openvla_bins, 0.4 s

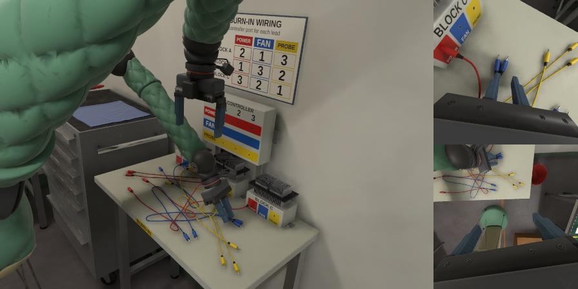R -46 -45 759, -6 92 39, 81 28 -52, 110. L 39 252 1082, 42 91 5, -54 29 -79, 24. Base. Camera 1476, 6 -92 -39

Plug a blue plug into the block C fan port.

128 128 128 128 128 128 255 131 132 136 129 128 129 57 128 128 128
